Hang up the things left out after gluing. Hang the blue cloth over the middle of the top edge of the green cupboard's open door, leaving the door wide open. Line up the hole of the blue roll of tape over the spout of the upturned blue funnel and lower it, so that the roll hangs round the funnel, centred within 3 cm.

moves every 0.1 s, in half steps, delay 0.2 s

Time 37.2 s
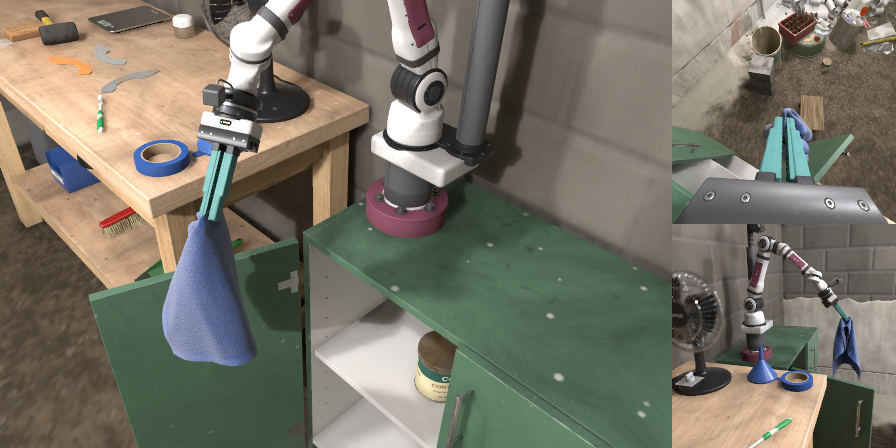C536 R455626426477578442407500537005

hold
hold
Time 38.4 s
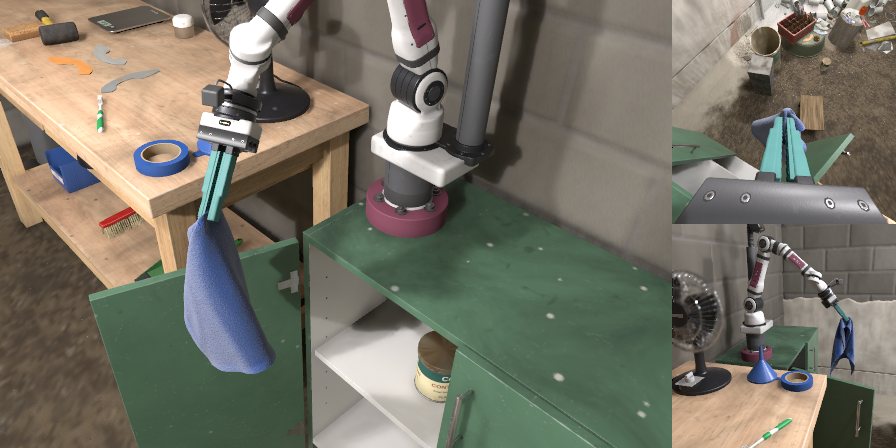C536 R455626426477578442407500537005

hold
hold
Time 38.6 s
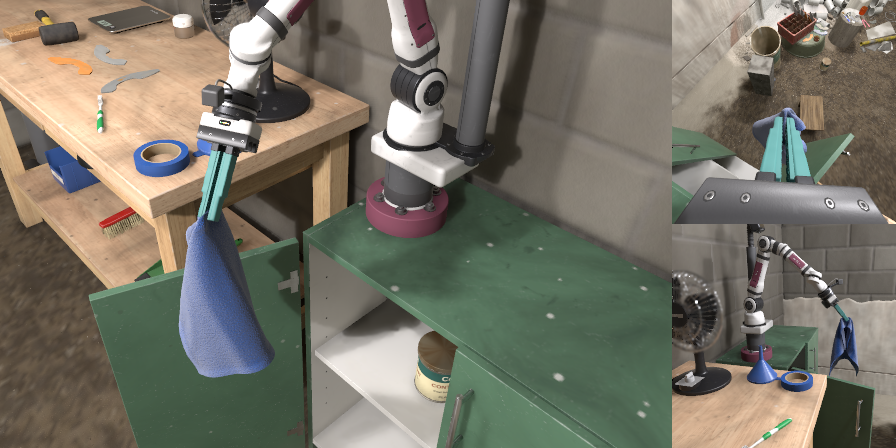C536 R455626426477578442407500537005

R489506517500506500500
R477514539500512500500
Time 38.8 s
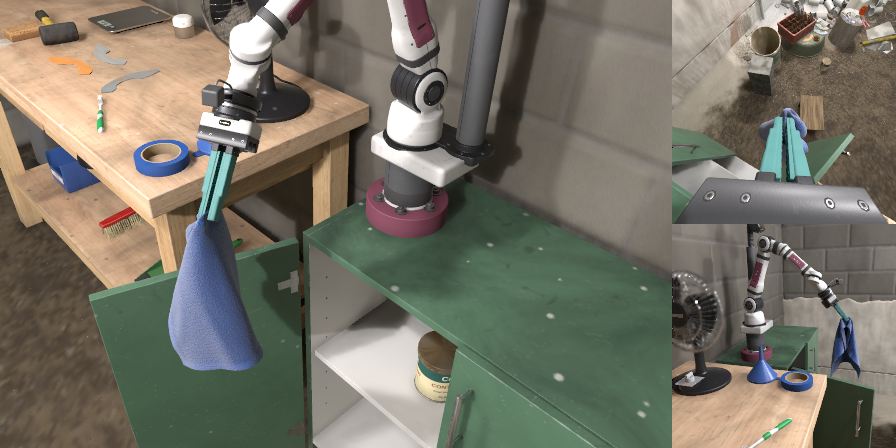C536 R455626426477578442407500537005

R466522560502520500500
R457528575502524500500
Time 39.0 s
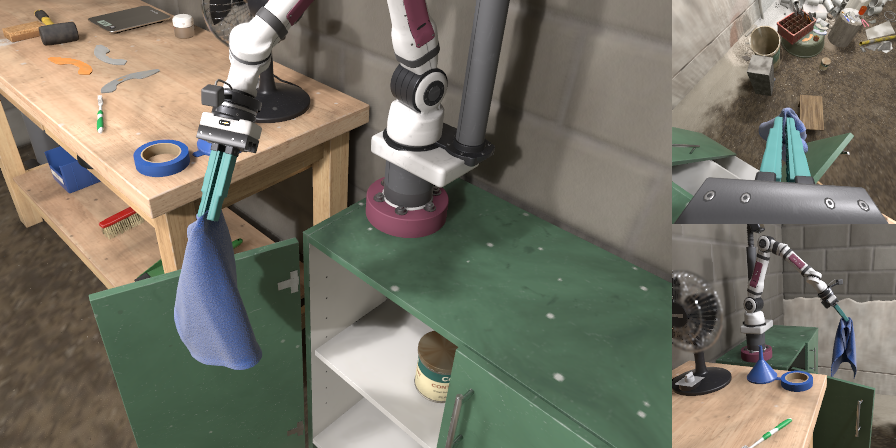C536 R454627429476578442408501539005

R452532585502526500500
R450532587502526502500
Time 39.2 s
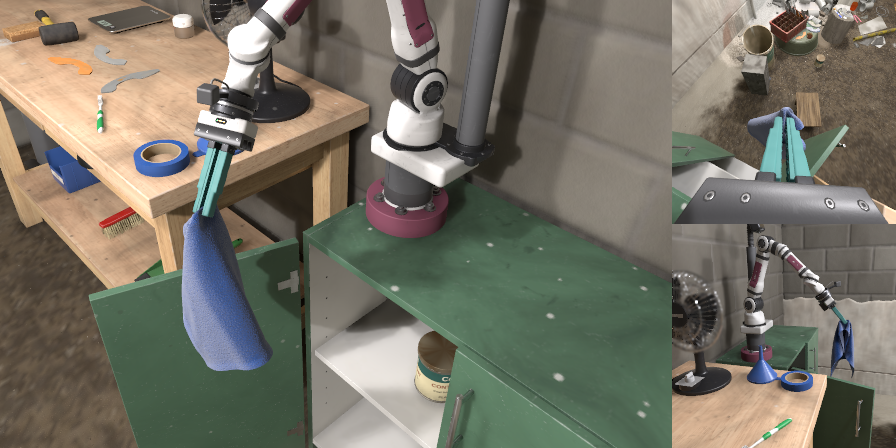C536 R450629435472578444411501546005

R452532587502526502500
R452534585502526500500
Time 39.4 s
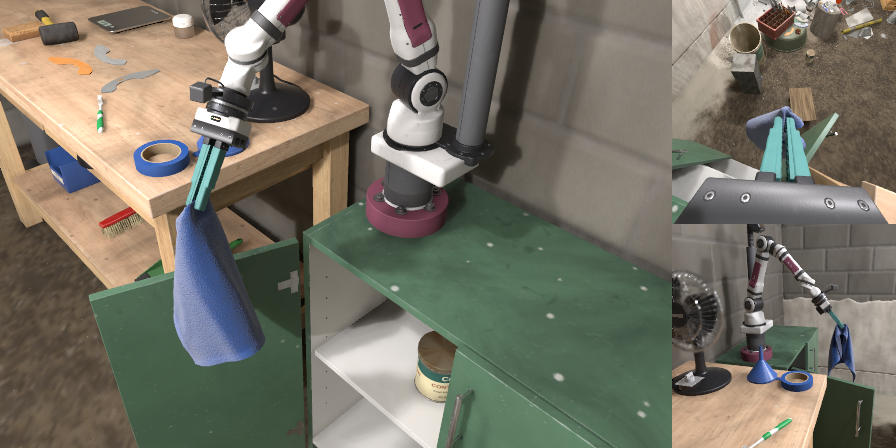C536 R445632444467578447415501553005

R455538583502526500500
R457542581502524500500
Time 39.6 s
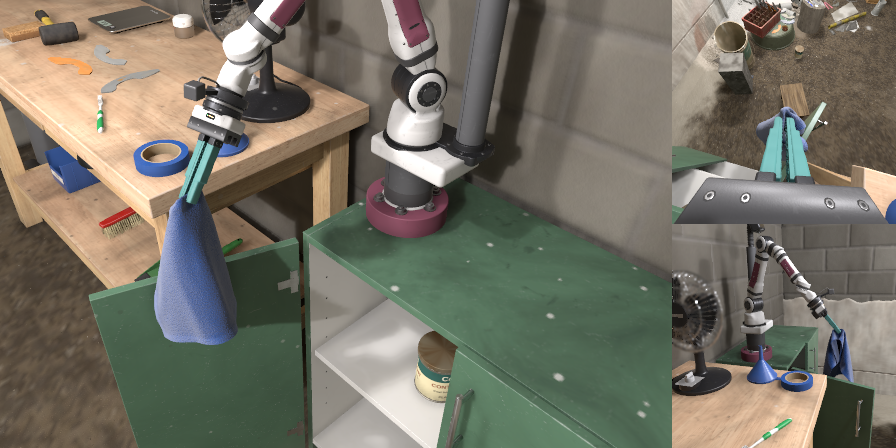C536 R439636453462578450420501561005

R461548578502522500500
R465554572502518500500
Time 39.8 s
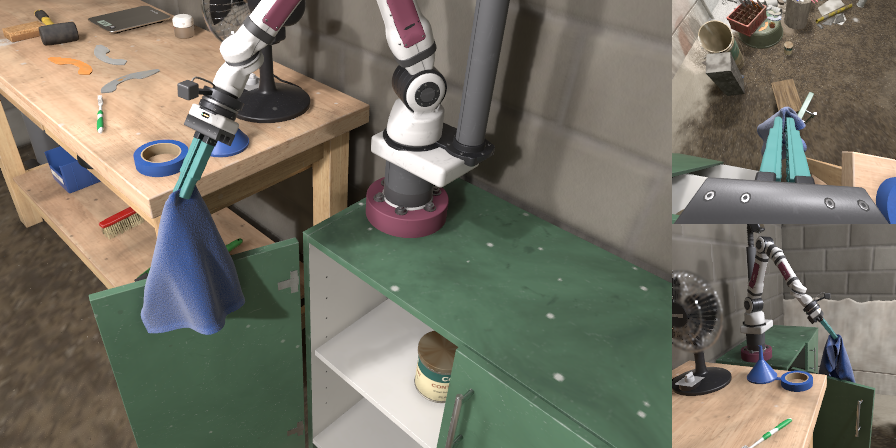C536 R435640462458578453426501567005

R470558564502516500500
R472564558502514500500
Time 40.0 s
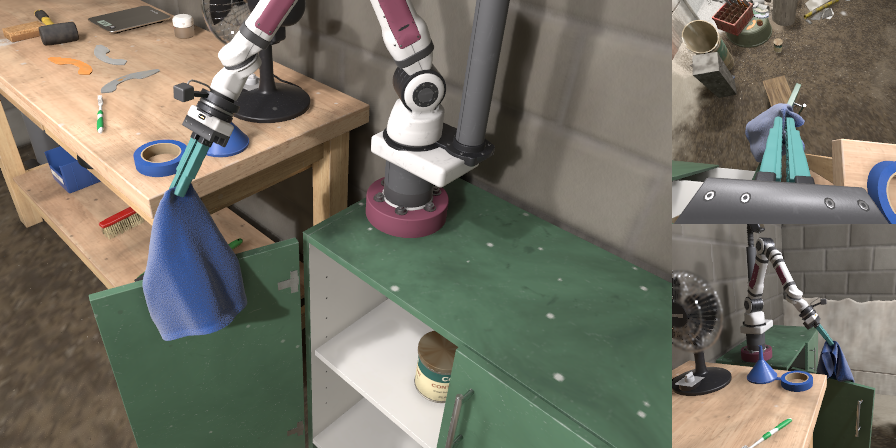C536 R430645470455578456431501572005

R477570547502512500500
R484576533502510500500
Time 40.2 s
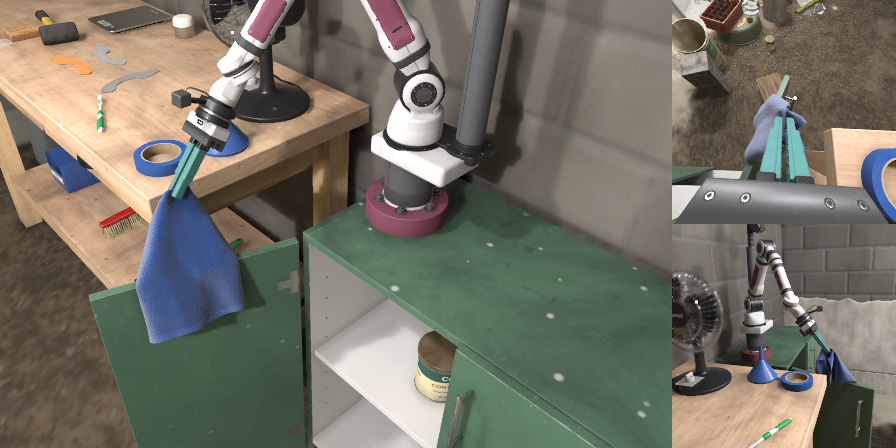C536 R427651476453578458435501576005

R491580519
R497582508
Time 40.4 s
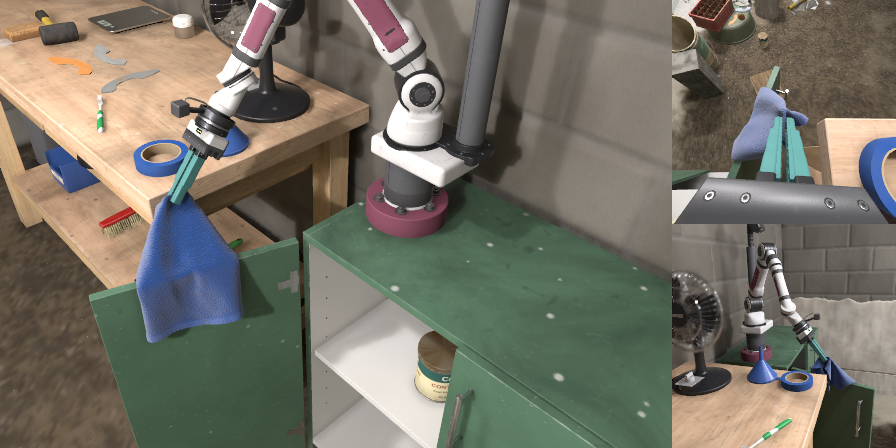C536 R425659481452578460437501578005

R500580502
R500576500
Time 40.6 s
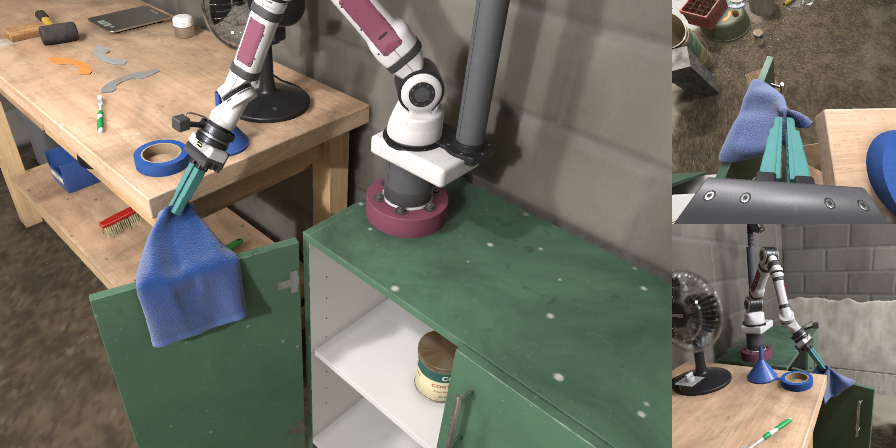C536 R424667482451578461438500579005

R502572498
R504570496
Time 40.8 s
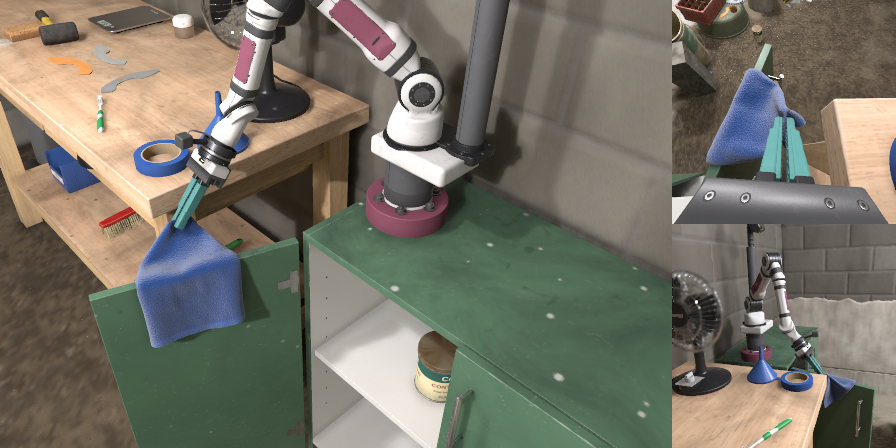C536 R424676482451578461439500579005

R502566496
R502564498500498500500
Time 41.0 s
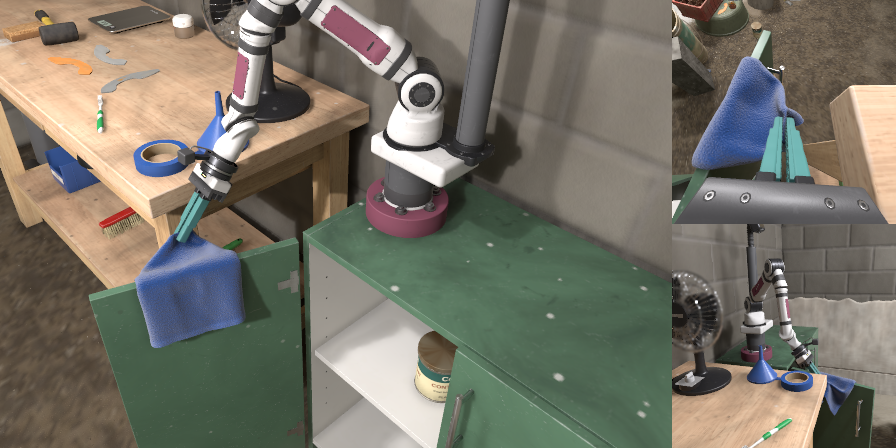C536 R424684482451578462439500579005

R502556498
R502546498
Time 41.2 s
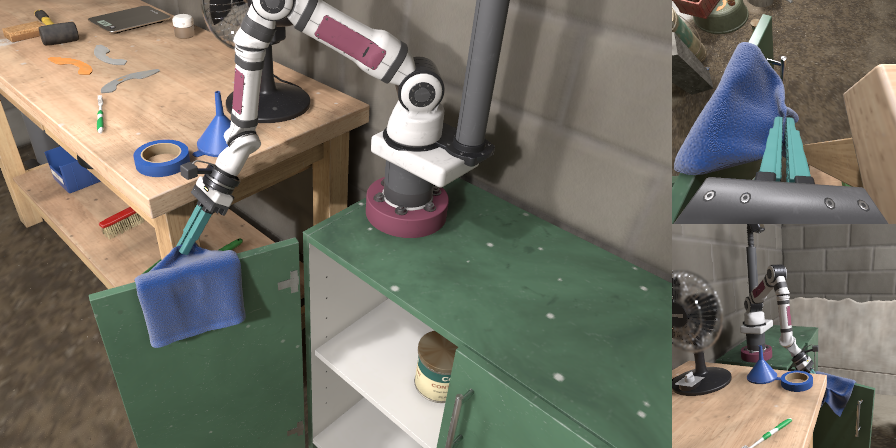C536 R424691482451578461438500579005

R502526498
R500508500
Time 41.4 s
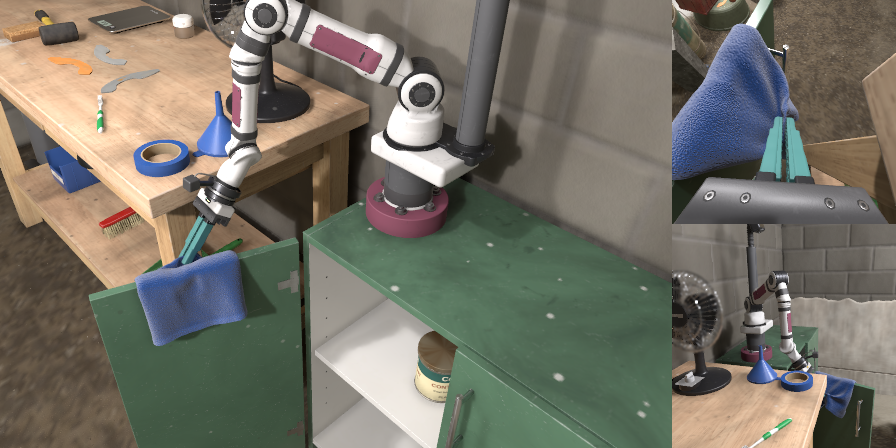C536 R425696481451578461438500578005

hold
hold
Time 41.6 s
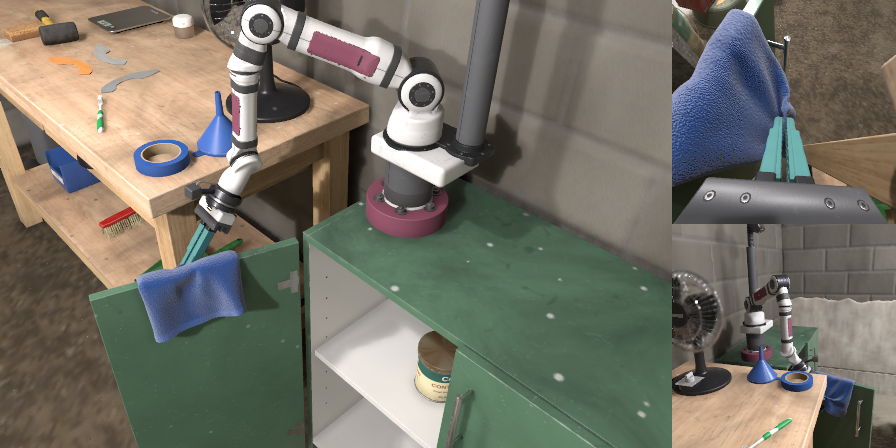C536 R425699481451578461438500578005

hold
hold
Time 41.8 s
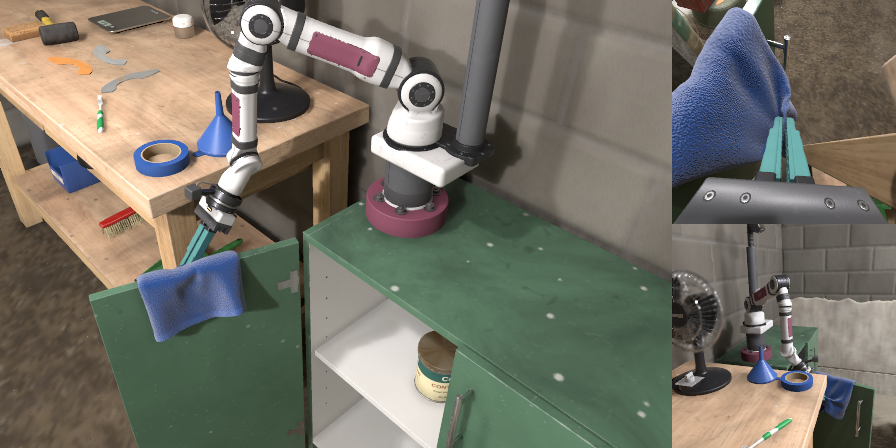C536 R425699481451578461438500578005

hold
hold
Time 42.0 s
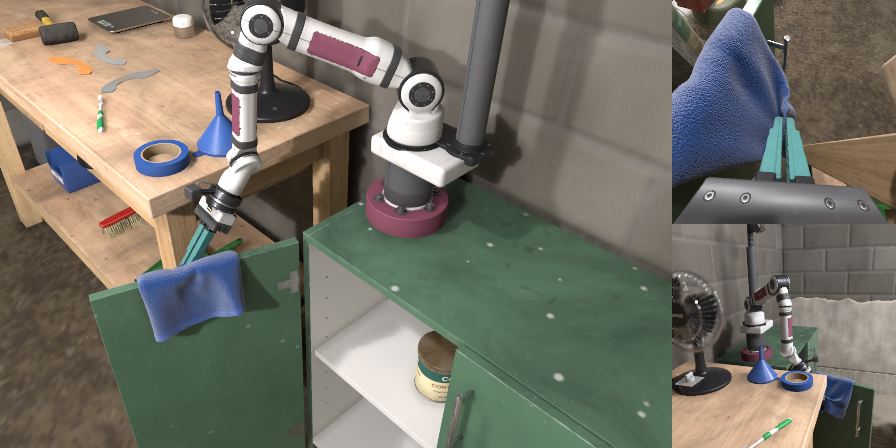C536 R425699481451578461438500578005

hold
R500500500500500500527
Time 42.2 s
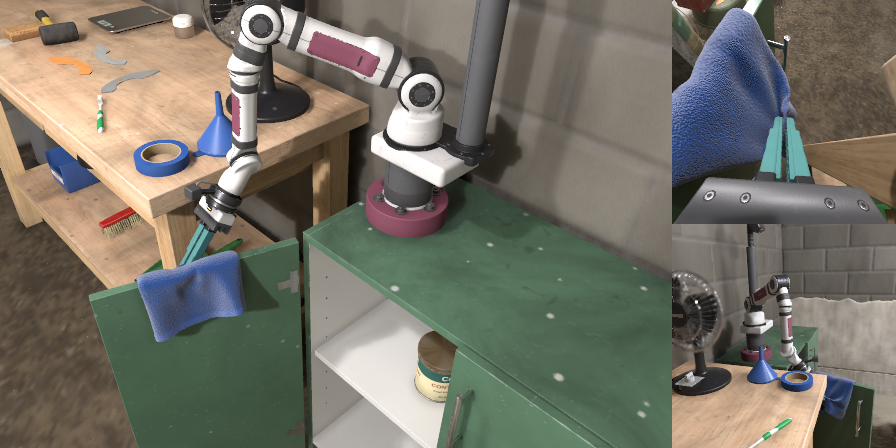C536 R425699481451578461438500578005

hold
hold
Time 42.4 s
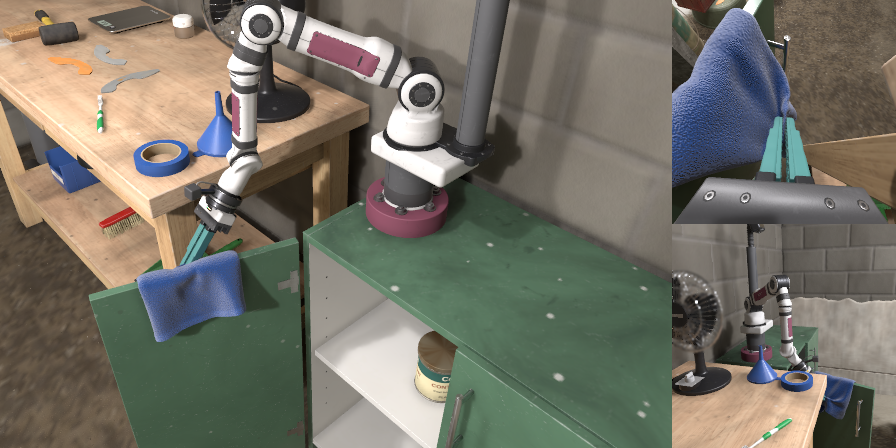C536 R425699481451578461438500578007

hold
hold
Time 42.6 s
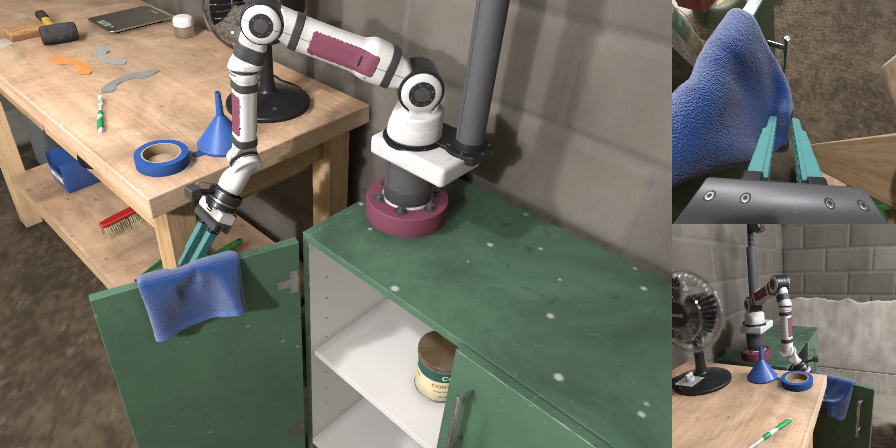C536 R425699481451578461438500578032

hold
R502496504
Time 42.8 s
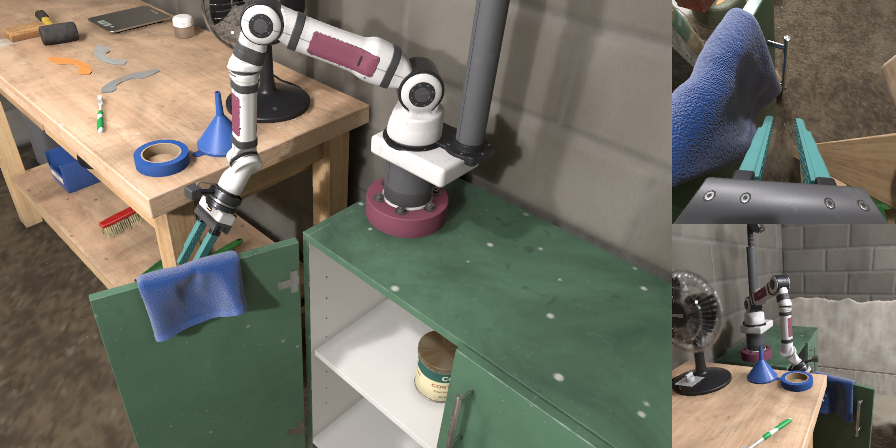C536 R425699481451578461438500578032

R507486510
R513476517
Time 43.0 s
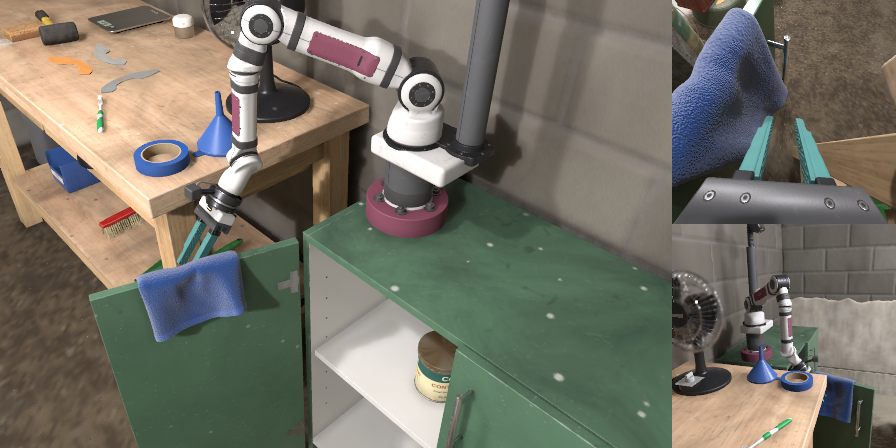C536 R425698482451578461438500578032

R517470521
R517468521
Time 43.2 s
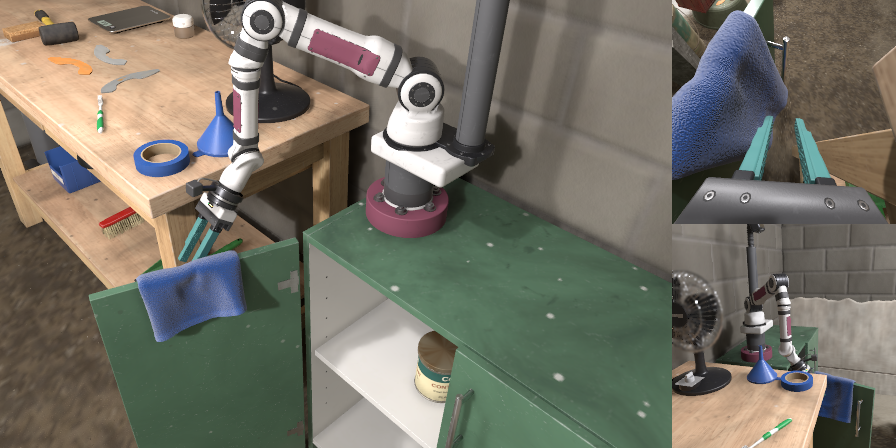C536 R426696483451578461438500578032

R515472519
R509482513
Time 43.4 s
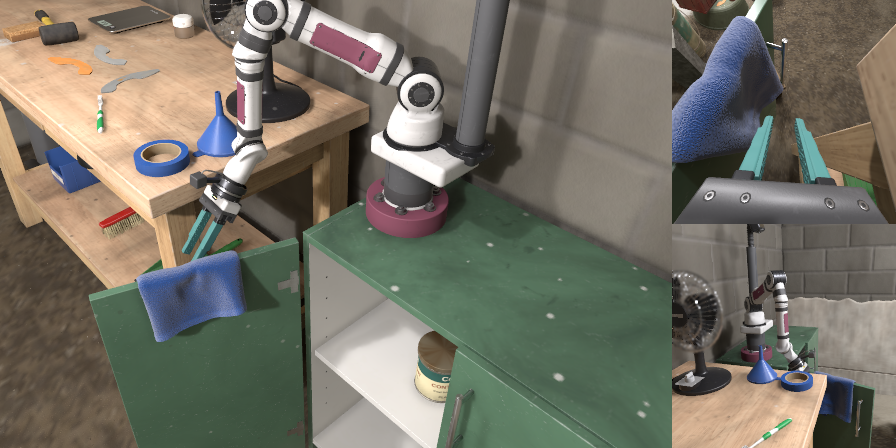C536 R428692486451578461438500578032

R506492506500500500500
hold
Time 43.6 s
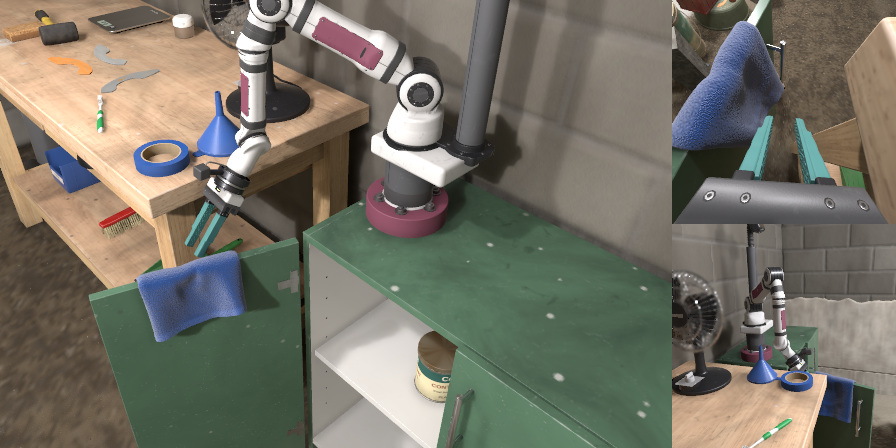C536 R429690487451578461438500578032

hold
hold
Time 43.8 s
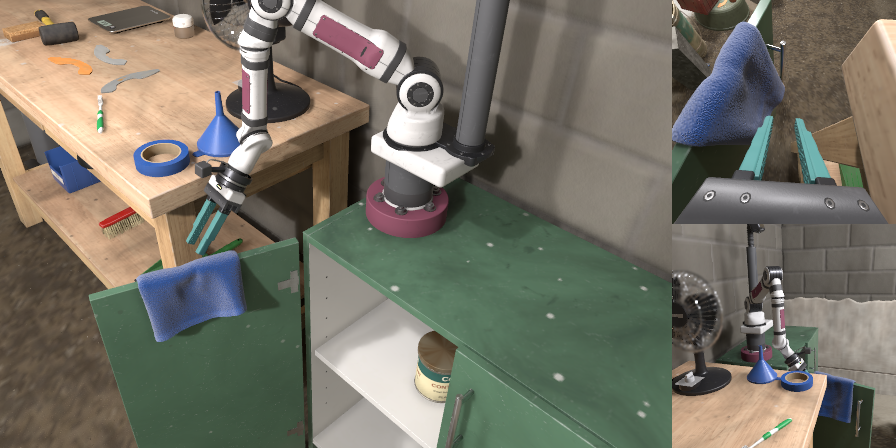C536 R430690488451578461438500578032

hold
hold
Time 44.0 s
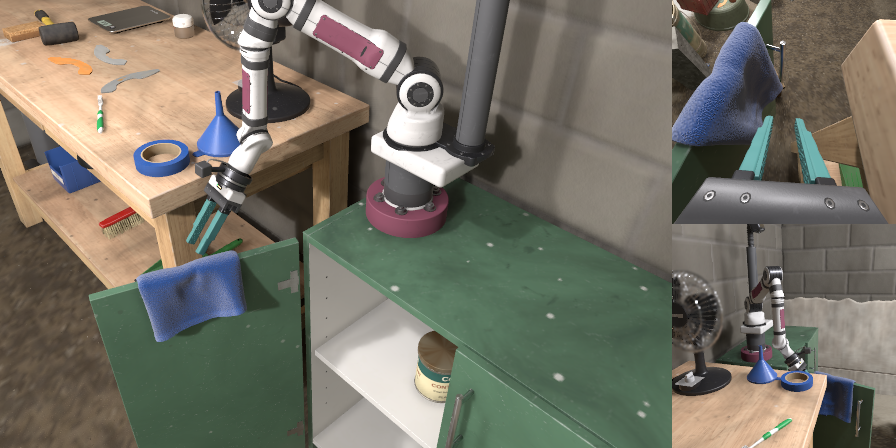C536 R430690488451578461438500578032

hold
hold
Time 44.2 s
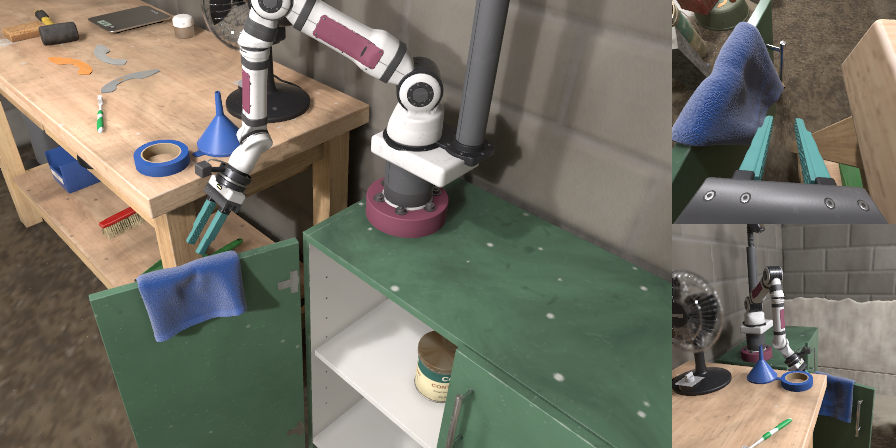C536 R430690488451578461438500578032

hold
hold
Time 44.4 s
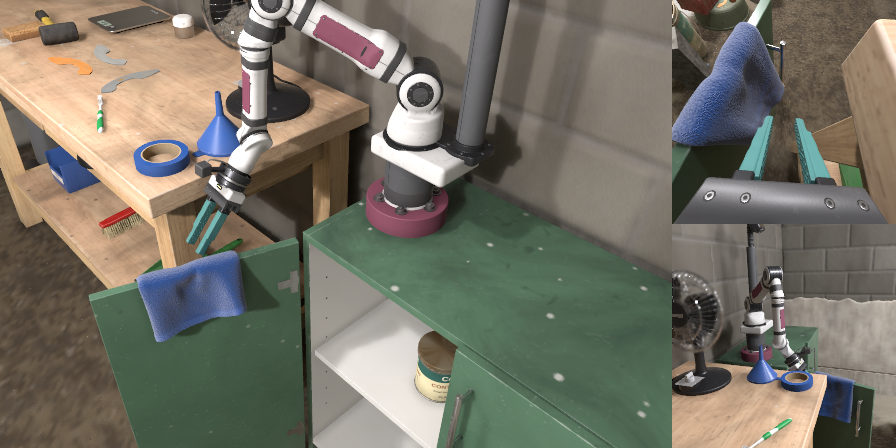C536 R430690488451578461438500578032

hold
hold
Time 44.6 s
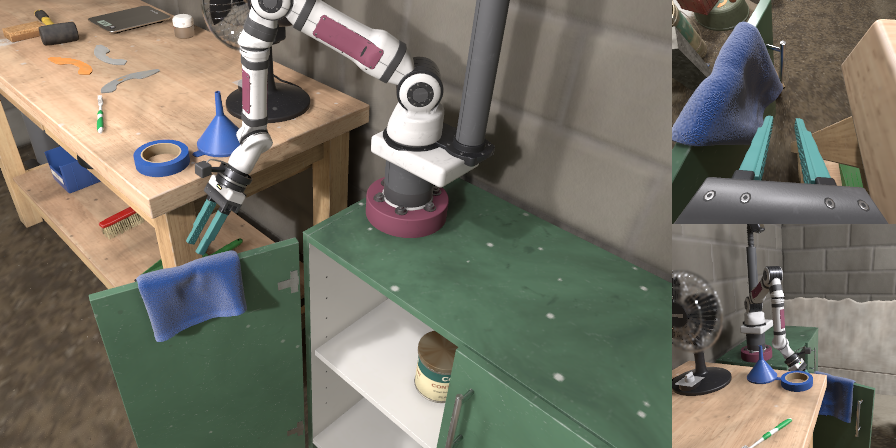C536 R430690488451578461438500578032

hold
hold
